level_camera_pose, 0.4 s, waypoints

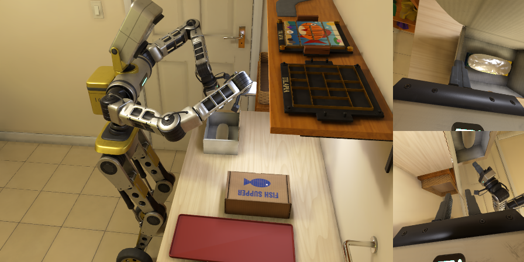R 155 741 1311, 9 64 76, -99 -1 12, 30. L 85 942 1549, 37 93 -5, -12 0 -99, 0. Base. Camera 1060, -2 57 82, 100 4 0
R539685578509564576401499512030 L521735637537593495488500401000 B500500500

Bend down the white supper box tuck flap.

R541697592507564576401497512030 L521742637537593496488501401000
